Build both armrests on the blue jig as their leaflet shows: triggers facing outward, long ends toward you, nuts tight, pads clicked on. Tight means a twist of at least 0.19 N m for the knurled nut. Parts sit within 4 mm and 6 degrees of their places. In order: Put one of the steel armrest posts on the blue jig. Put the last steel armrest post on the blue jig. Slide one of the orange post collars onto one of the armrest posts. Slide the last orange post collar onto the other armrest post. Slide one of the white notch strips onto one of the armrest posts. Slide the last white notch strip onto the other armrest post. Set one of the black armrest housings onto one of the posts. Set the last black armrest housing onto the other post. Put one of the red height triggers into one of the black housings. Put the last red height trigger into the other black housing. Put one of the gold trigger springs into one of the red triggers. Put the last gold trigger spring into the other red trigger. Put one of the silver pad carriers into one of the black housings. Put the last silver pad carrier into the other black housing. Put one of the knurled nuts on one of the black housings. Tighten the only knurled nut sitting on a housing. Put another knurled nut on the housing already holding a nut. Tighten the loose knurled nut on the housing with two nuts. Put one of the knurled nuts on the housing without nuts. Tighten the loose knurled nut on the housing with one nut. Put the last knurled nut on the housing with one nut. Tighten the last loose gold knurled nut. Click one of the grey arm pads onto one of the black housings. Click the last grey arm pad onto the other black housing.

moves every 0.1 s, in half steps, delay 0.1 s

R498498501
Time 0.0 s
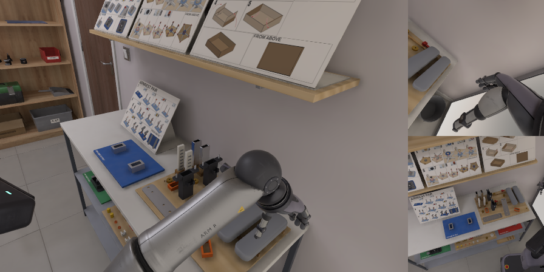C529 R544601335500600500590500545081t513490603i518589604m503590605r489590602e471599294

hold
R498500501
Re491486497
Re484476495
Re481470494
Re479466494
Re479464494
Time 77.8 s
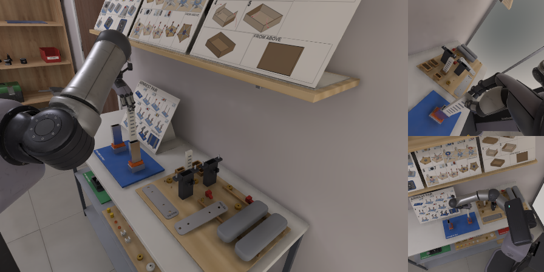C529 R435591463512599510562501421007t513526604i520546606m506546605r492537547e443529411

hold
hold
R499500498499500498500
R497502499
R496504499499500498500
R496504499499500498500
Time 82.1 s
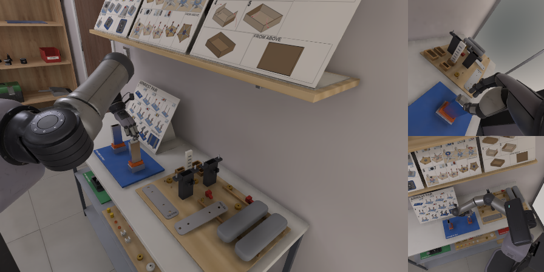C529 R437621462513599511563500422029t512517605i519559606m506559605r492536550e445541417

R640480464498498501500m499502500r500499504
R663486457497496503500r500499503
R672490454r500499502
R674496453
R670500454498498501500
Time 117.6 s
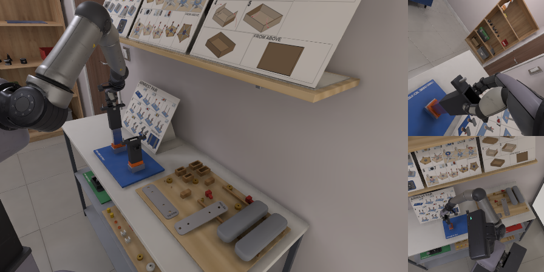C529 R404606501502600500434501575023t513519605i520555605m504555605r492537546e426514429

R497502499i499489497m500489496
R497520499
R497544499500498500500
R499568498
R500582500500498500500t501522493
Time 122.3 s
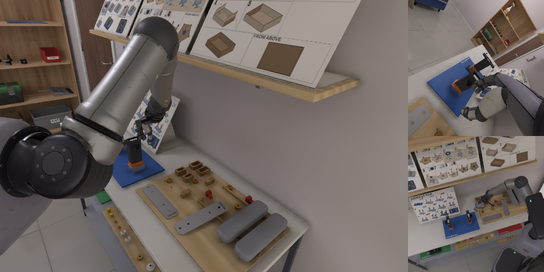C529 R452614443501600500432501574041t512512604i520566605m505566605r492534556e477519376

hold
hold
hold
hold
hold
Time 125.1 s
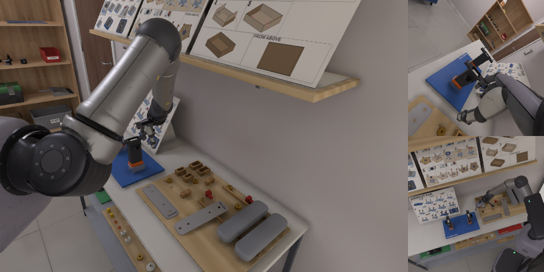C529 R458617443501600499445501584037t513505605i513572605m505536562r492534556e482520374

R597546470500592500500t500503500i500497500
R605550467500596500500t500508499i500490499m500500499r500500498
R611554466502596499500t500502500i500497500m499500500r500499500e578552468
R615558464502596499500t501510499i501490499m500500498r500500498e575560471
R616560462500596500500t500498500i500504500m500500501r500500501e564562477
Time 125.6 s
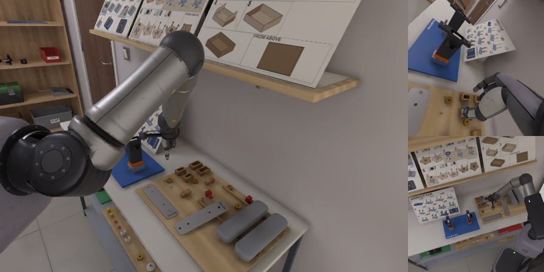C529 R478627437500600499505501600024t513513604i513563605m505536562r492534555e495527368

R616560462500596500500e550560486
R616562464499596498500i499507501e538558494
R616564462501594497500e528558503
R614564462501592497500e520556510
R601562467501582497500t500499500
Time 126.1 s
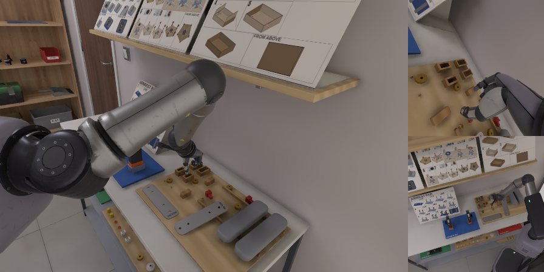C529 R501640430499600500565501576028t513512604i512568605m505536563r492534556e503539367

R582558473501568497500
R551552481499546498500
R526542489
R509528495
hold
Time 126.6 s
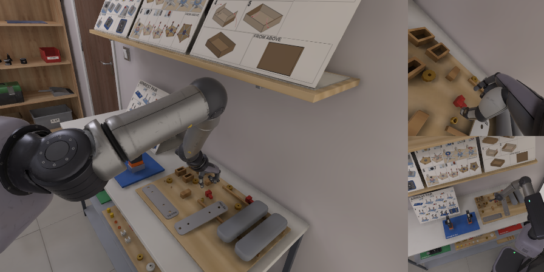C529 R514651426500600500588500547028t513511604i512568606m505536563r492534556e504547371

R500506500
hold
hold
hold
R497508499t500504500i500496500
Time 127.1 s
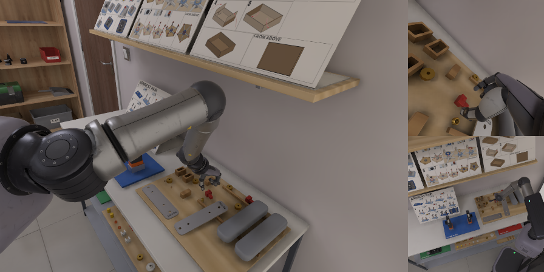C529 R515652426500600500588500547028t513511604i512568606m505536563r492534556e504547371

R497520499t500505500i500495500
R497530499t500505500i500495500
R498534501t500504500i500494500
R498530501t500504500i500494500
R498522501t500504500i500494500
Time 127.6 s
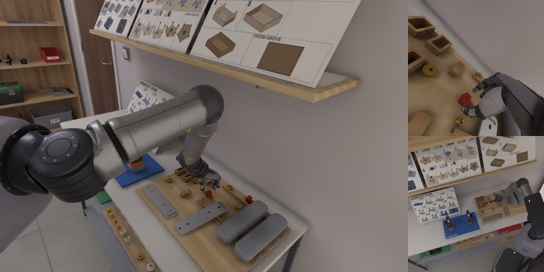C529 R515658426500600499588500547019t513517604i513560606m505536563r492534556e503551374

Rt500504500i500493500
Rt499504500i500493500
Rt500504500i501493500
Rt500504500i501493500
Rt500502500i500495499
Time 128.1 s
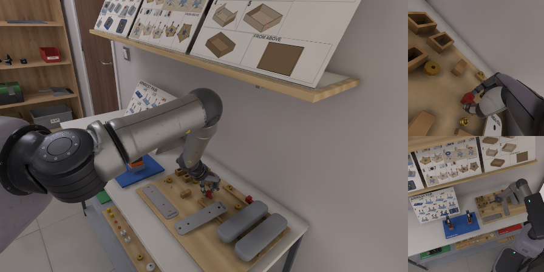C529 R515659426500600500588500547011t513521605i513553606m505536563r492534556e503552374

Rt501507498i501492497m500500498r500500498
Rt501512497i502489495m500500497
Rr500500497
Rt501514496i502488496m500500497
Rt501513497m500500497r500500498
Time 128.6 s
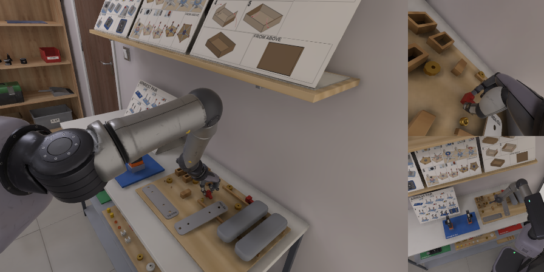C529 R515659426500600500588500547010t513522604i513551605m505537560r492534553e503552374

R497496499r500500498
R497484499m500500497r500500498
R492468501
R472452511m500500497r500500498
R444442523502498499500
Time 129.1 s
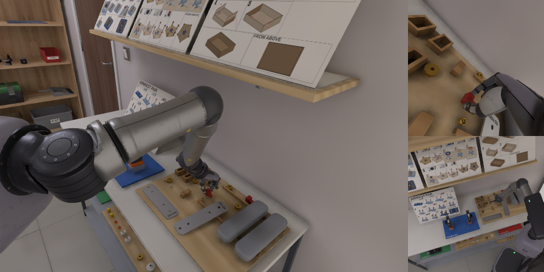C529 R514656426500600500588500547010t513522604i513551605m505537555r492534550e503550373

R410432540502496499500e472460518
R382424551500494500500m500501498r500501498
R365420557500492500500
R358418560498490501500
R354420561500488500500
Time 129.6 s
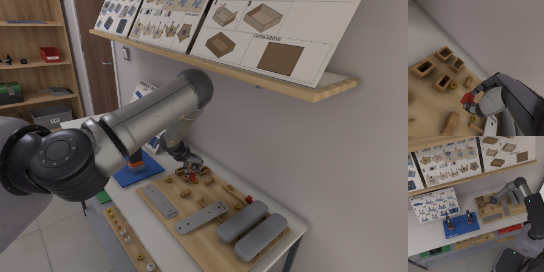C529 R492641436500600500587499550010t513522604i513551605m505538553r492535548e494541379

R349422560498484501500t502512497r500501499
R347424561500482500500
R347426559500480500500
R345430560500482500500
R347432559500484500500
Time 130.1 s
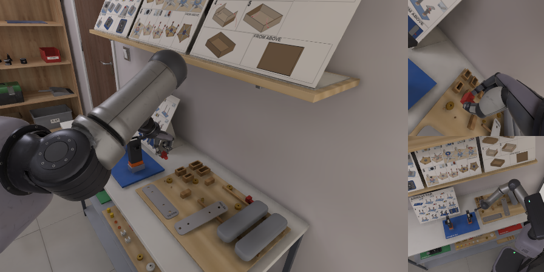C529 R463627449500600500580499560010t513522604i513551605m505538553r492536547e478534387

R358440555500488500500
R377452547
R408478534
R440504522
R466522513
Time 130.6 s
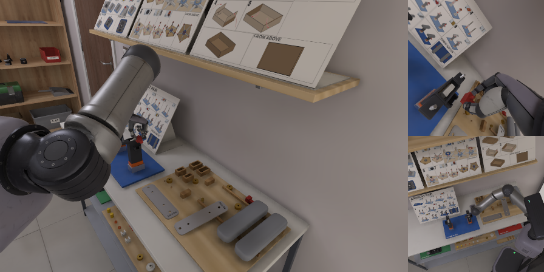C529 R440620458501600500577499564010t513522604i513551605m505538553r492536547e464535393

R485530505
R494524502
hold
R499506498
hold
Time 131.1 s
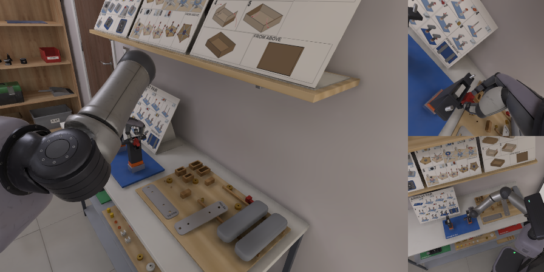C529 R439624459500600500577500564010t513522604i513551605m505538553r492536547e462538395

hold
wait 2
R498502501496498501500
R499504503
R499506504496500501500
hold
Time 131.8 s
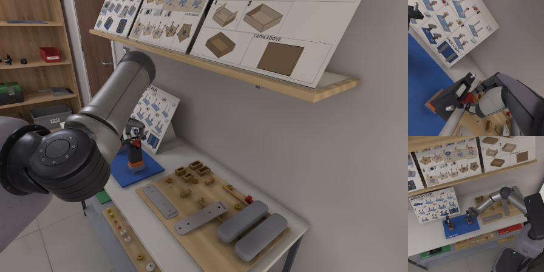C529 R439624459500600499577501564010t513522604i513551605m505538553r492536547e462539395

R498504501
R499506498
R499508498
R499508498
R497508499
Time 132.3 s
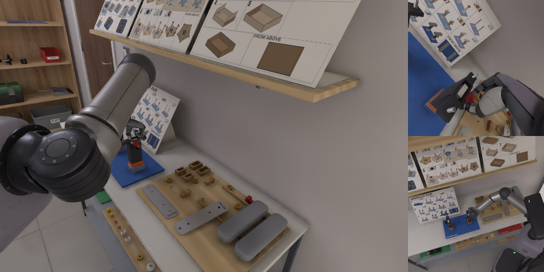C529 R439626459500600498577502564010t513522604i513551605m505538553r492536547e462540396

R497508499
R497510499
R499510498
hold
hold
